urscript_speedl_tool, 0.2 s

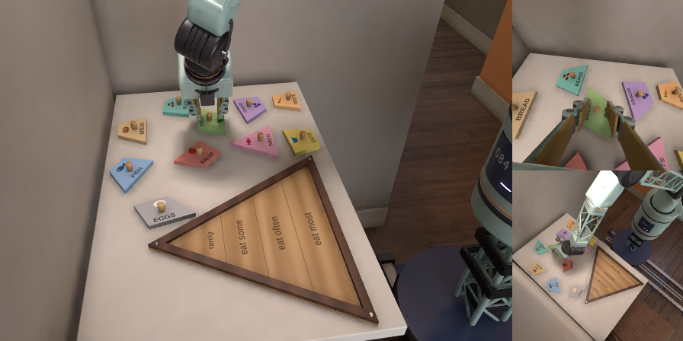R -124 654 1015, -6 83 56, 99 0 11, 44. Camera 698, 0 65 76, 100 0 0

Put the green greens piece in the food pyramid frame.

speedl(in_tool([0.000, 0.000, 0.000, 0.00, 0.00, 0.00]), a=5)
rq_move(249)
